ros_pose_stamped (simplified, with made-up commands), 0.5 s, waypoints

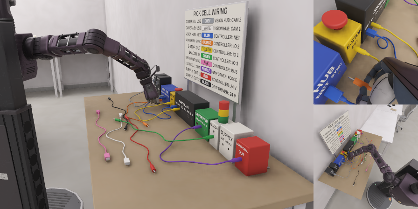R 165 -688 33, 56 -15 -81, -79 -39 -47, 2, tips 16 28 90, 15 48 91, 5 38 53, -8 36 47, -18 35 42. Base. Camera -1087 -883 417, 94 15 -30, 15 -99 -2
pose: {position: {x: 0.1650, y: -0.6876, z: 0.0327}, orientation: {x: -0.781, y: 0.545, z: -0.286, w: 0.103}}
gripper: {position: 0.0023}
thumb: {thumb_x: 0.0157, thumb_y: 0.0278, thumb_z: 0.0903}
index: {index_x: 0.0154, index_y: 0.0475, index_z: 0.0915}
middle: {middle_x: 0.0052, middle_y: 0.0378, middle_z: 0.0530}
ring: {ring_x: -0.0081, ring_y: 0.0358, ring_z: 0.0465}
little: {little_x: -0.0183, little_y: 0.0351, little_z: 0.0423}
base: {forward: 0.0000, left: 0.0000, turn_left: 0.000}

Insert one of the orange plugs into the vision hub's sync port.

pose: {position: {x: 0.1700, y: -0.6979, z: 0.0322}, orientation: {x: -0.784, y: 0.540, z: -0.287, w: 0.101}}
gripper: {position: 0.0000}
thumb: {thumb_x: 0.0158, thumb_y: 0.0327, thumb_z: 0.0883}
index: {index_x: 0.0158, index_y: 0.0434, index_z: 0.0894}
ring: {ring_x: -0.0082, ring_y: 0.0352, ring_z: 0.0471}
little: {little_x: -0.0178, little_y: 0.0344, little_z: 0.0430}
